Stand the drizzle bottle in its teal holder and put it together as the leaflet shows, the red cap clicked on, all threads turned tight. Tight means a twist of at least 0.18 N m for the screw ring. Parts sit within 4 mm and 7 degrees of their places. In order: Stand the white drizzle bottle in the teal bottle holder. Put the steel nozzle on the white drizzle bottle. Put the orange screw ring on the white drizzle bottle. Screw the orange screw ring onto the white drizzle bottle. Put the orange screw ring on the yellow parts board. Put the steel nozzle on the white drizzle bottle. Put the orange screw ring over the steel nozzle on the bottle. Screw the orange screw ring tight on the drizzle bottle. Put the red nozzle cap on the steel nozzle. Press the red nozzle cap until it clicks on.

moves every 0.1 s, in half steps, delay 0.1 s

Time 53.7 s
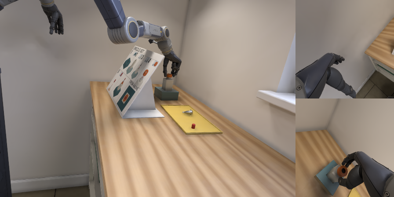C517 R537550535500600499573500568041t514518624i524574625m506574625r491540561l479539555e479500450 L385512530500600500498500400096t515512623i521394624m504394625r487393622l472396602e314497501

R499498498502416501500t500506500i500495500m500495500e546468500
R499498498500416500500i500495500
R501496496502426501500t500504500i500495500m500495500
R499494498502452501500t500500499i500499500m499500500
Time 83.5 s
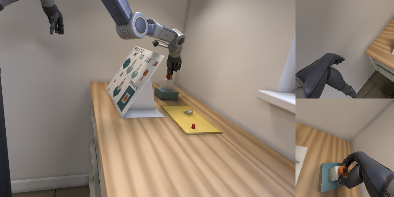C517 R538552536501600500516500599033t515522624i524570625m506570625r490540566l479539559e485495451 L385512530500600500498500400096t515512623i521394624m504394625r487393622l472396602e315497501

Rt500499500i499500500m500499500
R497498497500496500500t500509498i499496499m500497498r500501499l500500499
Rt501520495i499491498m500492497r500500497l500500497
Rt502528491i499487496m499488495
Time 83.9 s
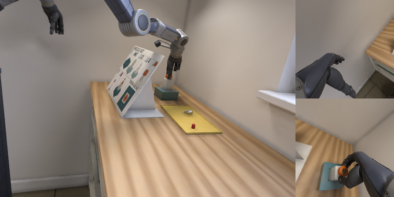C517 R537552536500600501507499600030t516523624i523569625m506567625r490540565l479539559e487492452 L385512530500600500498500400096t515512623i521394624m504394625r487393622l472396602e315497501

R498498499500502500500i499487496r500500497l501501497
R499500498500514500500t501526491i498485496m500486495r500500497
R499502498500526500500t501526492r500500497l501501498
R499500498500526500500r500500497l500500498
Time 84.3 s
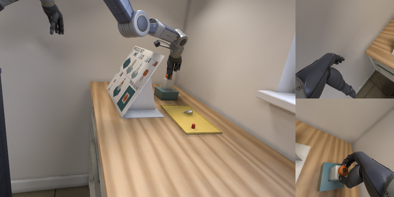C517 R538553536500600501515499599027t515525624i524568625m506567625r490540561l479540555e486493452 L385512530500600500498500400096t515512623i521394624m504394625r487393622l472396602e315497501

R499500498500522500500i498486496l500500498
R499502498500532500500t505527491r500501497l500500498
R501502498500542500500
R501500498500532500500
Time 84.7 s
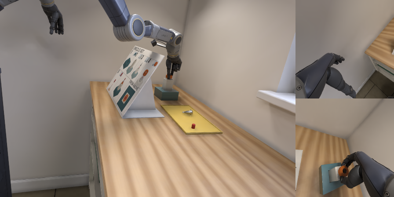C517 R537553536500600501536499593027t510525624i524567625m507568625r490541558l479540553e483497450 L385512530500600500498500400096t515512623i521394624m504394625r487393622l472396602e315497501

Rt510527491r499501499l500501499
hold
Rt513527491m498485494r500501499l500501499
R501500496500498500500
